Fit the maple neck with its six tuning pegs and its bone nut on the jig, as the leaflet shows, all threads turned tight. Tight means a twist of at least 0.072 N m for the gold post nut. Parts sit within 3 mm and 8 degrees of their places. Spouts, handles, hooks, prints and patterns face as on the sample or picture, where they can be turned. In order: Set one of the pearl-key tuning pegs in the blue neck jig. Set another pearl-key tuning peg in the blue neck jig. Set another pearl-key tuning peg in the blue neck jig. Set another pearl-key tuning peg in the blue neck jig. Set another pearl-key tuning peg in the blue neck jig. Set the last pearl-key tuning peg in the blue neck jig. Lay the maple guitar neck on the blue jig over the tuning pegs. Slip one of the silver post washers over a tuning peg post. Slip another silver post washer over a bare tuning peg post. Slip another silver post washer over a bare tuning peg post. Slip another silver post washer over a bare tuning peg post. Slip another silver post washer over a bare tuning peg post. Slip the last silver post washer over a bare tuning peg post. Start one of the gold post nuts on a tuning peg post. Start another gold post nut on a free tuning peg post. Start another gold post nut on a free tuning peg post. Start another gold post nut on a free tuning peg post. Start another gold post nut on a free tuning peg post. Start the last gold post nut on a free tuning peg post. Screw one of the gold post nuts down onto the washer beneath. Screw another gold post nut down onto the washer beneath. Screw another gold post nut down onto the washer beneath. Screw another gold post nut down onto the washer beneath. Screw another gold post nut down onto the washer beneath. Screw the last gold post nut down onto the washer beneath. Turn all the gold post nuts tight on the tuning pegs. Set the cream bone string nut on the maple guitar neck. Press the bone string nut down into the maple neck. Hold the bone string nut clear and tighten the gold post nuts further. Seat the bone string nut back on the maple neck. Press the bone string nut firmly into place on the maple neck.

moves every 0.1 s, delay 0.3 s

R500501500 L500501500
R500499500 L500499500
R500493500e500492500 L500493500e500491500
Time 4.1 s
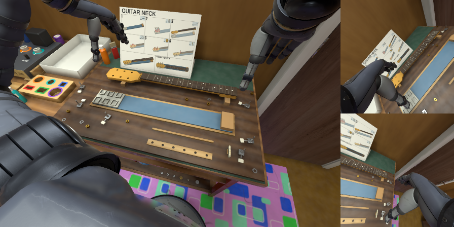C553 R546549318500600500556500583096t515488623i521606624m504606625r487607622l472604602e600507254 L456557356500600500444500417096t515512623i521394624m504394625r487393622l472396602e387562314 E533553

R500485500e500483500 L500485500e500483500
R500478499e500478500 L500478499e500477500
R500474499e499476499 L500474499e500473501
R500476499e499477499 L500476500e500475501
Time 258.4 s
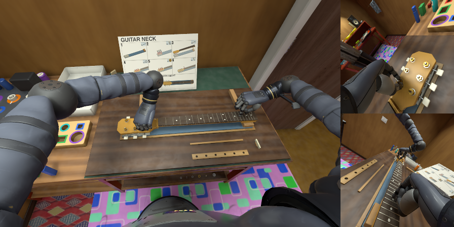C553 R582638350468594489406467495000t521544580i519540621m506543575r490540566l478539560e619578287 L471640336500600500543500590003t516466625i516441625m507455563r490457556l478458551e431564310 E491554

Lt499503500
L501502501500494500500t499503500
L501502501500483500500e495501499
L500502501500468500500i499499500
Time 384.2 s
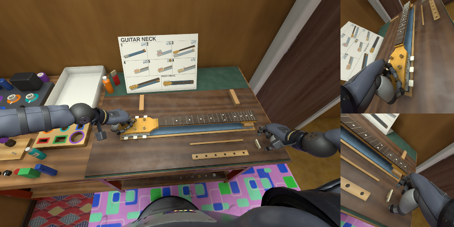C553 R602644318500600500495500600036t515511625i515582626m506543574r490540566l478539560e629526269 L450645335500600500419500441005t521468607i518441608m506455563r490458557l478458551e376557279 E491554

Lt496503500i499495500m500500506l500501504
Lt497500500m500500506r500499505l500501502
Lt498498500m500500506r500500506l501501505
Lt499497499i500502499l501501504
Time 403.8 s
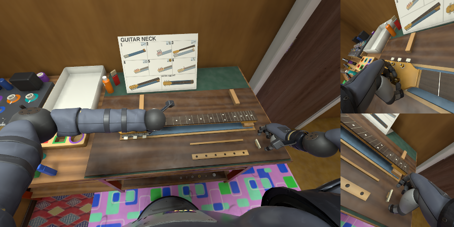C553 R602644318500600500495500600036t515511625i515582626m506543574r490540566l478539560e629525269 L470644335500600500579500439009t518470606i518436608m507457574r490460565l479461559e415580301 E491554

Lt500503500i500505500
Lt500498498i500503498
Lt501488494i502511493m500500498r500500497l500500498
Lt502479488i504517487m500500497l501500497
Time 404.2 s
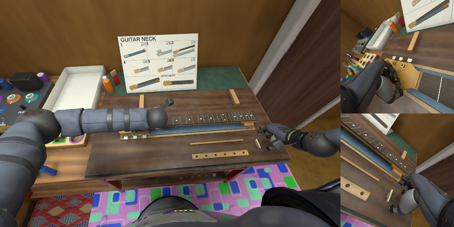C553 R602644318500600500495500600036t515511625i515582626m506543574r490540566l478539560e629525269 L470644336500600500581500441004t517468607i518442608m507457574r490460566l479461559e415580301 E491554

L500501499500502500500t503478486i505520485m500500497r500500497
L500501500500506500500t503477485i505522484m500500497r500500497l501499497
L500501500500510500500t502478487i505521486m500500497r500500497
L500501500500513500500i505522485m500500497r500500497l500500498
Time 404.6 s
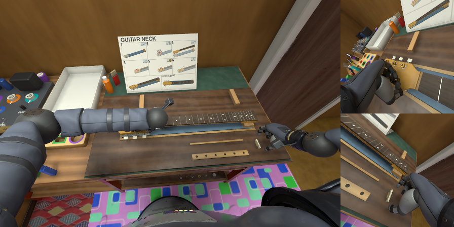C553 R602644318500600500495500600036t515511625i515582626m506543574r490540566l478539560e629525269 L470644335500600500579500439003t518467606i518441608m507457571r490460563l479461557e415580301 E491554

L500502500500514500500t502477485i506523483m500500497r500500497l500500498
L500502500500512500500m500500497l500500498e491492499
L500502500500507500500i505522483m500500497r500499497l500499498
L501502501500503500500
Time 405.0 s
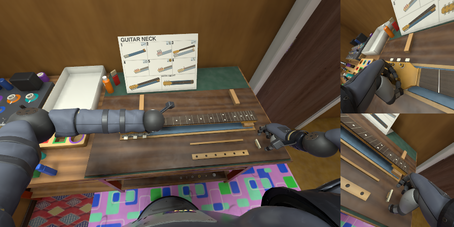C553 R602644318500600500495500600036t515511625i515582626m506543574r490540566l478539560e629525269 L470644336500600500567500426003t520467607i518442609m507456567r490460559l479460554e411578300 E491554

Lt500477485m500499498l500499499
hold
Lr499499499l500499499
Lt499488493i502513492r500499500
